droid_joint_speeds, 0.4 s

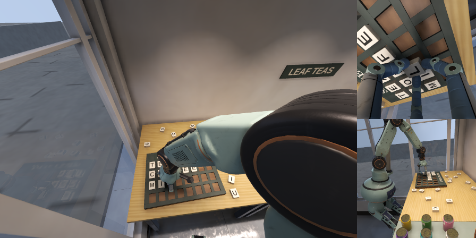R joints -42 18 121 -12 29 -84, 291 289 60, 4 7 -100, -71 71 2, 29, tips 0 -23 146, 18 9 145, -21 12 146. Torso joints 173. Base. Camera 62 220 671, 74 9 -66, 12 -99 0

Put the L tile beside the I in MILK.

[-0.07, -0.06, 0.23, -0.57, -0.32, 0.57, 0.90, 0.000, -0.010, 0.004, -0.005, 0.001, 0.001, -0.005, 0.010, 0.003, 0.000, 0.000, 0.000, 0.000]
